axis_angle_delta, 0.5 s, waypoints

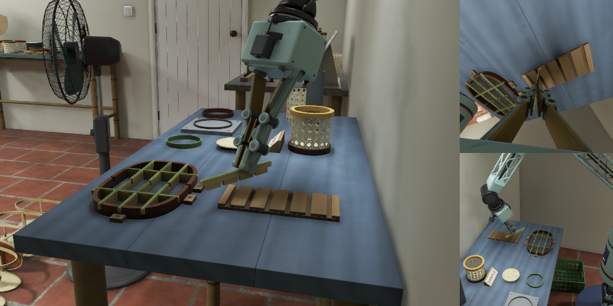R 741 13 77, -24 -35 -91, 80 -61 2, 5. Camera 856 -691 310, -19 93 -30, 98 21 2

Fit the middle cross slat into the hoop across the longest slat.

position: -11.0 -0.7 -0.1; rotation: 0.02 0.02 -1.00 36.5; gripper: 0.0
